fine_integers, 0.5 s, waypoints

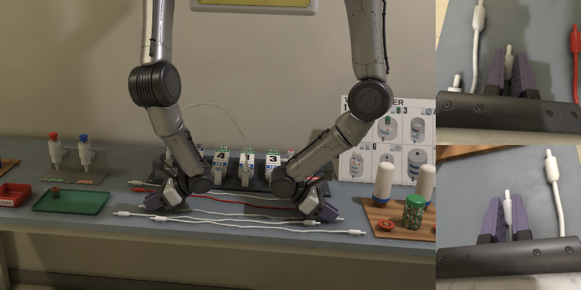R -35 -255 14, 1 -84 -54, -100 -2 0, 13. L -47 271 14, -2 84 -54, 100 2 0, 13. Base. Camera -1172 -33 678, 92 9 -38, 11 -99 2
-3479,-25539,1391,16319,-16043,8892,1257,-4661,27125,1389,-15974,-16310,-8680,1312,0,0,0

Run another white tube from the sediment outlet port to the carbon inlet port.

3709,-22319,9727,18944,-18836,5734,20,2320,28840,10879,-18492,-19149,-5532,25,12,-10,0
